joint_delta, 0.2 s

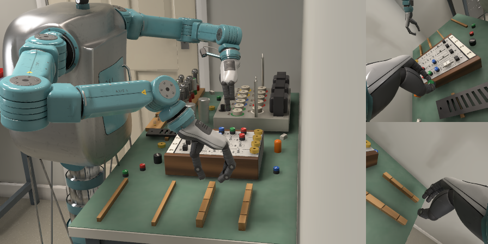R joints 87 75 -90 120 53 -59 56, 486 -331 133, -1 0 -100, 100 0 -1, 30, tips 15 24 124, 24 69 126, 6 69 125. L joints 76 50 -72 109 92 -61 -24, 455 134 142, -1 0 -100, -22 98 0, 5, tips 15 -32 124, 16 -58 125, 7 -45 63. Torso joints 307. Base. Camera 675 -1302 643, -23 90 -36, 97 23 -6

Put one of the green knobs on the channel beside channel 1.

R500501500500501501500500t500500500i500501500m500500500 L509374495386547448351495t501489496i502510496m500500500 B500500500
